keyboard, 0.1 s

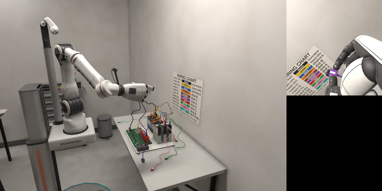R 15 289 1104, 38 25 89, 92 1 -39, 7, tips 24 46 154, 25 85 156, 9 64 89, -14 61 79, -31 60 72. Base. Camera 814, 0 29 96, 100 1 0

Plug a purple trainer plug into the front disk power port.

> d3 f10 w11 k2 j1 x7
